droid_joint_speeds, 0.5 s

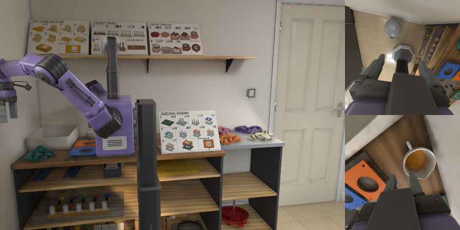R joints 131 50 -59 54 46 -78 -38, 273 -793 971, -1 1 -100, -32 -95 0, 36. L joints 145 19 51 84 -5 -104 77, 499 97 1208, 0 0 -100, 0 -100 0, 94. Torso joints 780. Base. Camera -18 1323 1417, -17 -97 -17, -99 17 0

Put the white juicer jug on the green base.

[-0.05, 0.05, 0.04, -0.08, 0.00, -0.02, 0.03, 0.61, 0.00, -0.01, 0.00, 0.00, 0.00, 0.00, 0.00, 0.00, 0.000, 0.000, 0.000, 0.000]
